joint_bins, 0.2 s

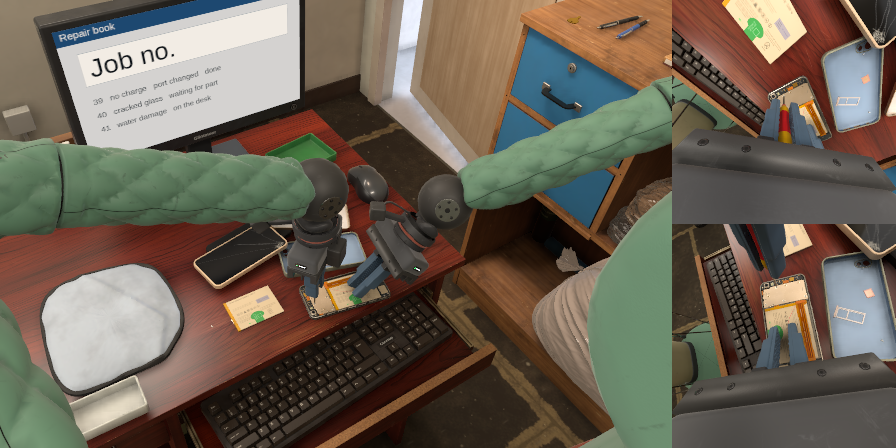R joints 87 62 -121 120 97 -23 -37, 606 -190 21, 12 67 -74, 99 -17 1, 13. L joints 92 15 -114 108 85 -67 -49, 620 -112 57, 0 0 -100, 61 -79 0, 13. Torso joints 657. Base. Camera 95 211 824, 58 -40 -71, -53 -85 4

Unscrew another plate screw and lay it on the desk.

128 128 128 128 128 128 128 30 125 129 131 128 127 125 212 0 128 128 128 128
